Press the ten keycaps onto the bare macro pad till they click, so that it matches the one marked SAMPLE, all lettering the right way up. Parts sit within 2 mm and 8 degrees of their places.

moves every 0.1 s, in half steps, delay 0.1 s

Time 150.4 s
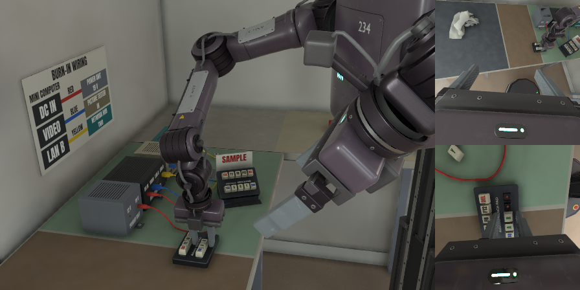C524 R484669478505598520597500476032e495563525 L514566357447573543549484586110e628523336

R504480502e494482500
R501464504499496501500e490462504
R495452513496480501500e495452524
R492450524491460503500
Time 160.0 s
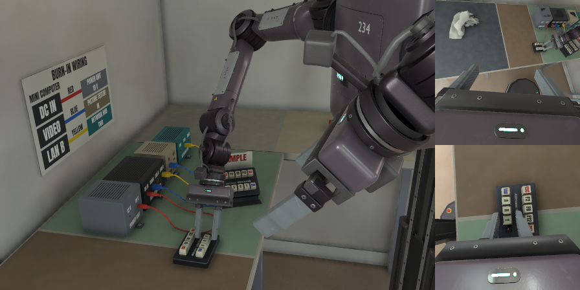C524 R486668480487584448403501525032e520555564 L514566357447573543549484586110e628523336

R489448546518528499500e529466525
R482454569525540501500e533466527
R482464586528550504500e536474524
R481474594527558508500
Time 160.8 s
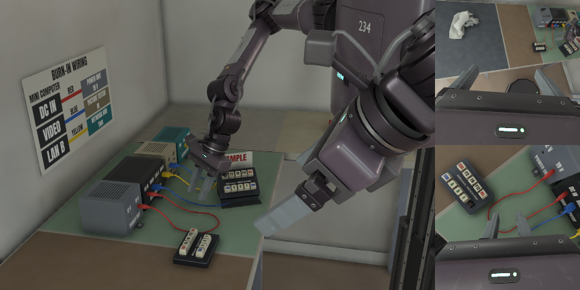C524 R479652508462592488433482572032e535545574 L514566357447573543549484586110e628523336

R492492606502560517500
R495494606499560517500
R499496608495558515500
R501496606491556514500
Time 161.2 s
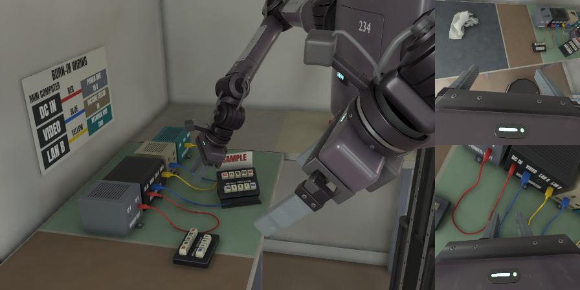C524 R476650534451586515481472594032e544544577 L514566357447573543549484586110e628523336

R505498605488554511500
R509500604486554508500
R512502604486554508500e535496505
R514504602484554507500e528500504
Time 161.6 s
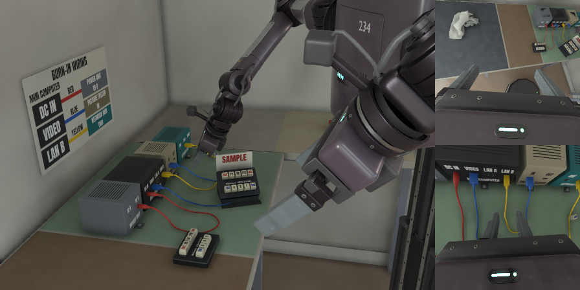C524 R477650557454584528524481595032e553541579 L514566357447573543549484586110e628523336

R516506602486554505500e518500502
R521508601489556502500e506502503
R522510600490556504500
R526514599493556504500
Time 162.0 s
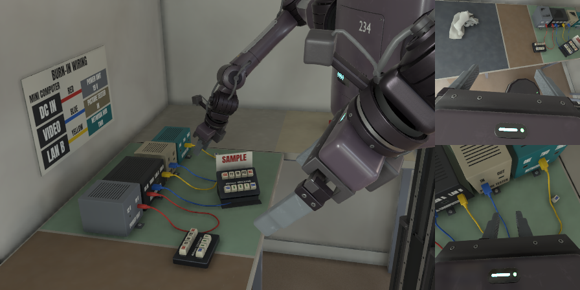C524 R480652580464586536561492579032e558541579 L514566357447573543549485586110e628523336

R529516599497556503500
R531520594503554503500
R532524593507554504500
R533532585511550509500
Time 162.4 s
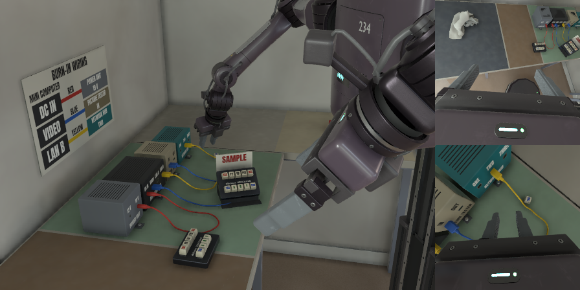C524 R484655599477586545586497551032e553542579 L514566357447573543549485586110e628523336

R530540573514542509500
R521540549511528506500
R513534523506514503500
R508520506503506503500
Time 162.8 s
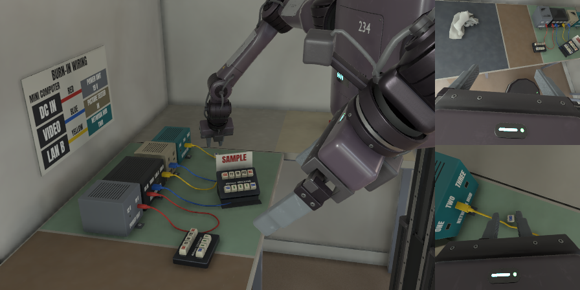C524 R490663617490582557598499518032e542546576 L514566357447573543549485586110e628523336

hold
hold
hold
hold
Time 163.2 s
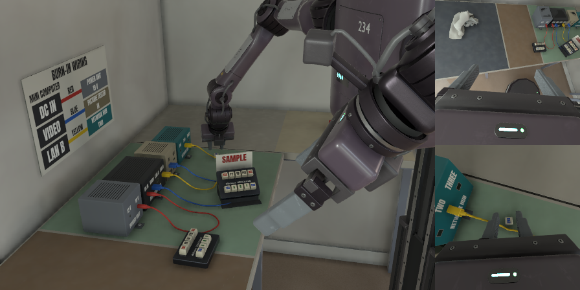C524 R492667618491580559599500514032e539547575 L514566357447573543549485586110e628523336

R500498500
R500504500
R503516497
R504522499
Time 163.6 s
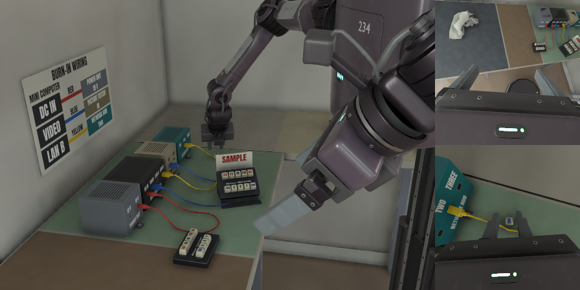C524 R491667619491580559599500514032e539547575 L514566357447573543549485586110e628523336

R503522500
R501520499
R504512499
R503504497
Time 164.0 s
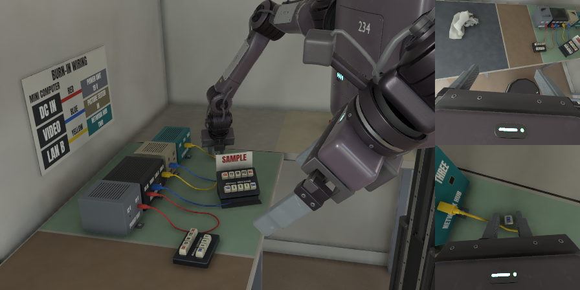C524 R491672618491580559599500514032e535550573 L514566357447573543549485586110e628523336

R503500500
hold
hold
R503498500500500500468
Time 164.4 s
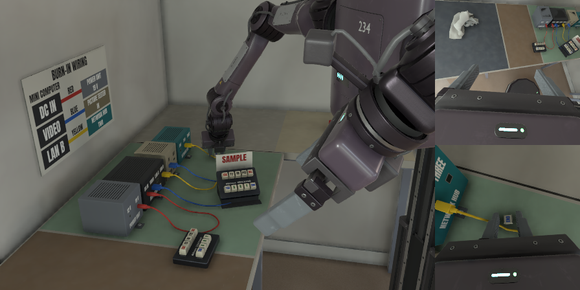C524 R492673618491580559599500514032e534551573 L514566357447573543549485586110e628523336

hold
hold
hold
hold
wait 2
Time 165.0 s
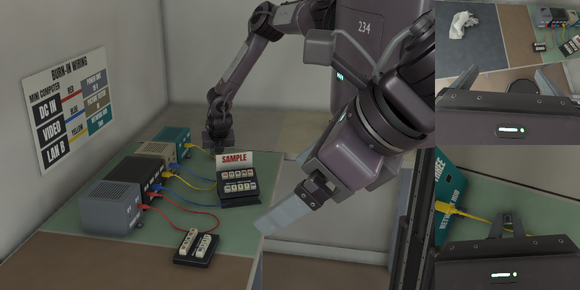C524 R492673618491580559599500514017e534551573 L514566357447573543549485586110e628523336

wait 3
R501486499
R502470496
R496448484499502501500
R488432467497502506500
R479430440494500514500
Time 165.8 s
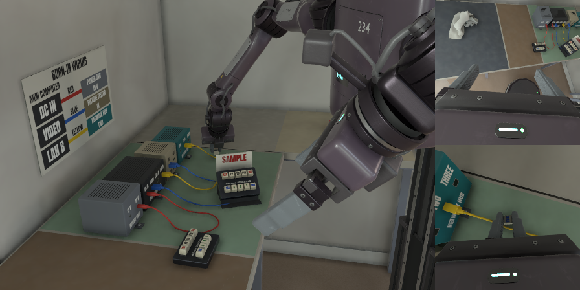C524 R491667617491581558599501514016e539547575 L514566357447573543549485586110e628523336

R470436416491500520500
R467448400486500524500
R467460391484500526500
R470470386481500529500
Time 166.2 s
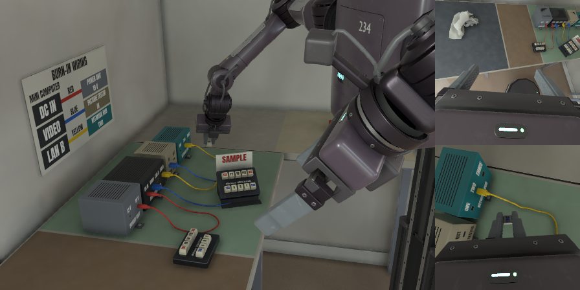C524 R485654600481583553598515513016e551542578 L514566357447573543549485586110e628523336

R473476383478500532500
R479480380476500530500
R483484379475500526500
R489490377475500520500
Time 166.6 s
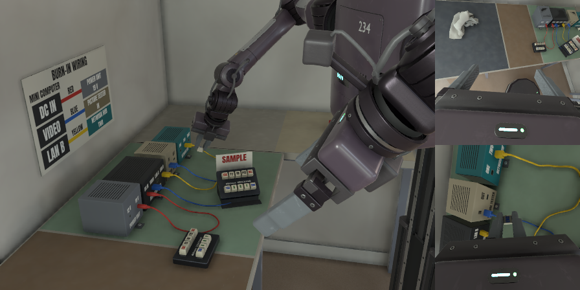C524 R480649578464584541593535509016e557540579 L514566357447573543549484586110e628523336

R491494377477502516500
R496498378478504509500
R501500384483504502500
R505502394489506494500
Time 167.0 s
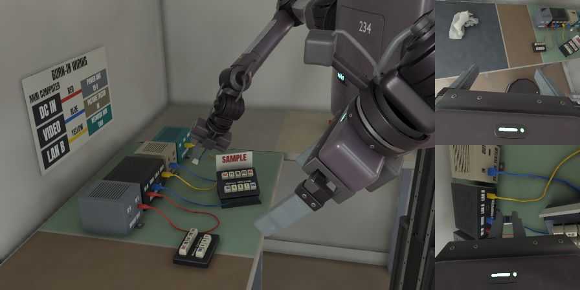C524 R477647548452584525587549499016e552542579 L514566357447573543549485586110e628523336

R509504404493508490500
R510506414498508486500e385520457
R512506423501510483500e379518441
R511506430505512479500
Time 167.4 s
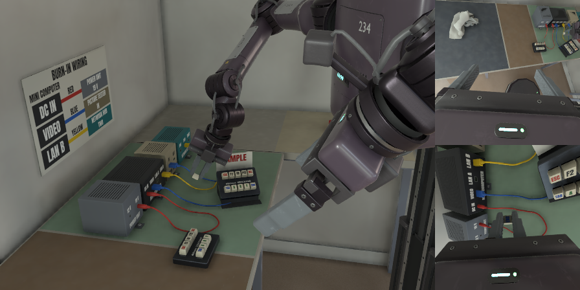C524 R479648526459589522590543492016e532546572 L514566357447573543549485586110e628523336

R515510431508512476500
R515510434511512476500e394514402
R516510441514512476500e403496393
R514510448515510478500e419488390
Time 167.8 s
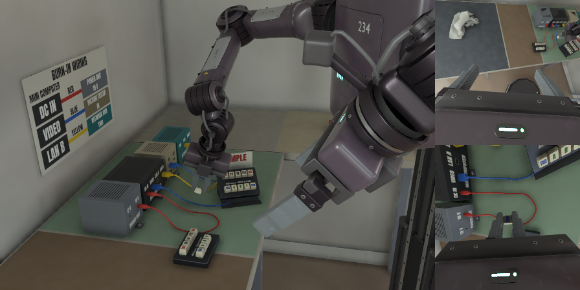C524 R481650510476593530595529486016e508551554 L514566357447573543549485586110e628523336

R516512450516510476500e433490387
R517516448519510474500e442490374
R517520445522512474500e454496360
R516524450523512475500e471506358
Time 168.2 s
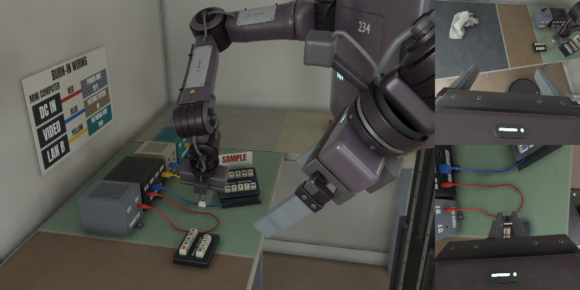C524 R484652500493591541597515482016e493548528 L514566357447573543549484586110e628523336

R517528454521510478500e487514367
R514530468515506484500e499516394
R509528483507502490500e504516428
R506518495
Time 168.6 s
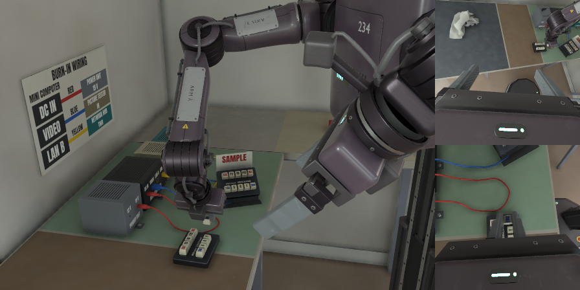C524 R487659489514581557597501475016e489551500 L514566356447573543549484586110e629523336

R503506500500500500500
hold
hold
hold
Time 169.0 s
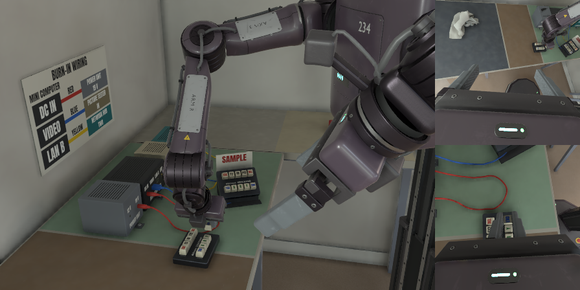C524 R488661488515580558597500475016e490552496 L514566357447573543549485586110e629523336

hold
R501500504
R501500507
hold
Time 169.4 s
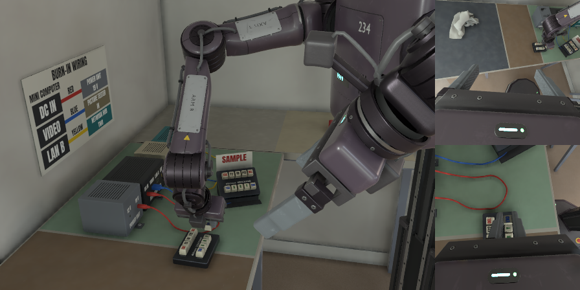C524 R488661488515580558597500475016e490552496 L514566356447573543549484586110e628523336

hold
hold
R501512501e502502484
R501524501500502500500e504504472
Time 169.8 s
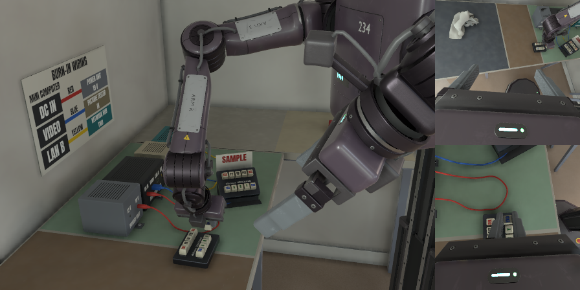C524 R488661488515580558597500475016e490552496 L514566357447573543549484586110e628523336

R501524501
R501518501
R501514501
R501510501
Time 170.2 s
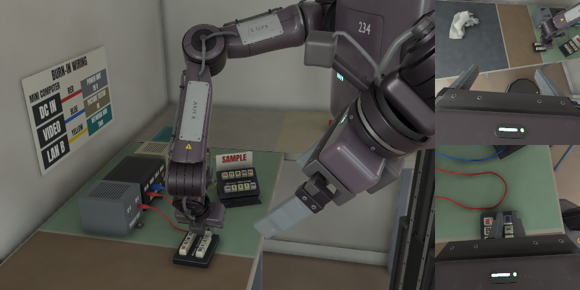C524 R488666488516580558597500474016e490554493 L514566356447573543549484586110e628523336

R501512501
R501516501
R501520501
R501522501
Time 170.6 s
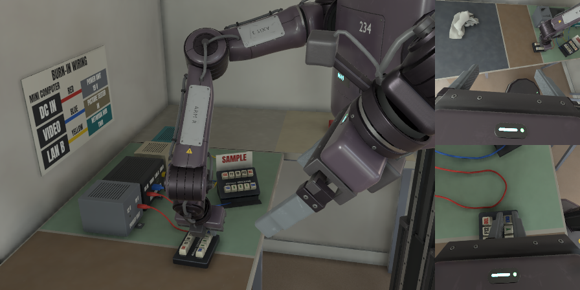C524 R488668488516580558597500474016e491555491 L514566357447573543549484586110e628523336

R501524501
R501526501
R501528501
R501526501
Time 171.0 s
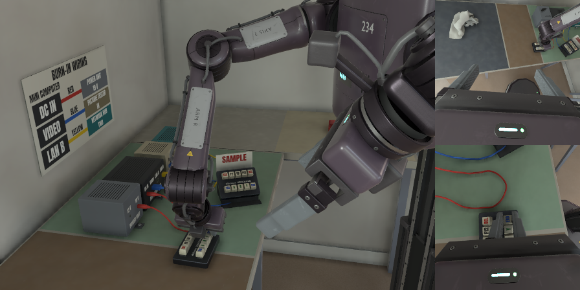C524 R488668488516579559596500474017e491556490 L515566356447573543549484586110e628523335

R501516501
R501504501
R501496501
R501490501
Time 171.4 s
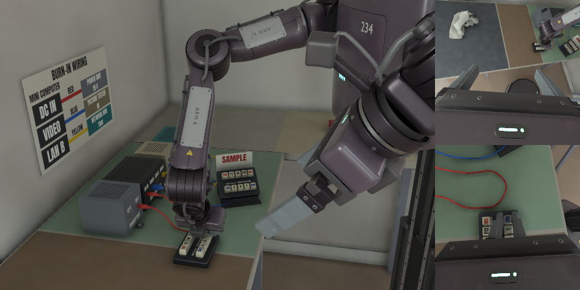C524 R488668488516579559597500474017e491556491 L514566357447573543549484586110e628523335

hold
hold
hold
R503496503
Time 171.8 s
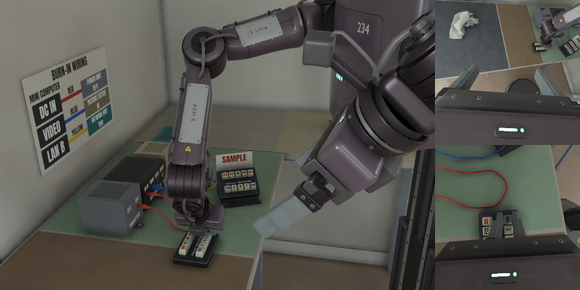C524 R488667488516580557597500474017e491555493 L514566356447573543549484586110e629523336

hold
hold
R503504503
R503510503500500500515
